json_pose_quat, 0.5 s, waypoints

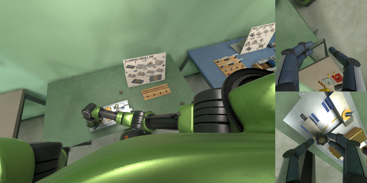R 299 266 94, 12 -7 -99, 82 -55 14, 38, tips 0 -28 146, 12 27 147, -12 27 147. L 90 718 351, 0 0 -100, -80 60 0, 40, tips 0 29 145, 12 -28 146, -12 -29 147. Base. Camera 92 -11 957, 42 -11 -90, -25 -97 0
{"right": {"position": [0.299, 0.266, 0.094], "rotation": [0.061, 0.881, 0.468, 0.035], "gripper": 0.038, "thumb": [0.000, -0.028, 0.146], "index": [0.012, 0.027, 0.147], "middle": [-0.012, 0.027, 0.147]}, "left": {"position": [0.090, 0.718, 0.351], "rotation": [0.000, 0.448, -0.894, 0.001], "gripper": 0.040, "thumb": [0.000, 0.029, 0.145], "index": [0.012, -0.028, 0.146], "middle": [-0.012, -0.029, 0.147]}, "base": [0.000, 0.000, 0.000]}

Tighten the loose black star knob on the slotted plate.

{"right": {"position": [0.303, 0.264, 0.094], "rotation": [0.029, 0.429, 0.901, 0.060], "thumb": [0.000, -0.028, 0.145], "index": [0.012, 0.028, 0.147]}, "left": {"gripper": 0.041, "thumb": [0.000, 0.030, 0.145], "middle": [-0.012, -0.029, 0.146]}}
